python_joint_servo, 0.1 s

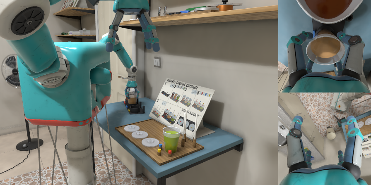R joints 110 92 -64 112 129 -115 -3, 301 -348 527, 0 0 -100, 54 84 0, 126, tips 0 -73 123, 72 0 123, 0 72 123, -72 0 123. L joints 16 111 -80 87 -45 35 24, 157 722 95, 0 0 -100, 42 91 1, 81, tips 0 49 123, 46 0 123, 0 -46 123, -48 0 123. Torso joints 576. Base. Camera 374 -874 549, -10 96 -25, 99 10 0
right.servo_j([1.923, 1.609, -1.120, 1.962, 2.249, -2.004, -0.048])
right.gripper.move(0.126)
right.move_thumb(0.000, -0.073, 0.123)
right.move_index(0.072, 0.000, 0.123)
right.move_middle(0.000, 0.072, 0.123)
right.move_ring(-0.072, 0.000, 0.123)
left.servo_j([0.284, 1.938, -1.403, 1.511, -0.794, 0.611, 0.418])
left.gripper.move(0.081)
left.move_thumb(0.000, 0.049, 0.123)
left.move_index(0.046, 0.000, 0.123)
left.move_middle(0.000, -0.046, 0.123)
left.move_ring(-0.048, 0.000, 0.123)
torso.move(0.576)
base.move(0.000, 0.000, 0.000)

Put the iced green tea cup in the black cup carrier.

left.servo_j([0.285, 1.949, -1.400, 1.517, -0.791, 0.617, 0.416])
left.gripper.move(0.110)
left.move_thumb(0.000, 0.063, 0.123)
left.move_index(0.062, 0.000, 0.123)
left.move_middle(0.000, -0.062, 0.123)
left.move_ring(-0.063, 0.000, 0.123)
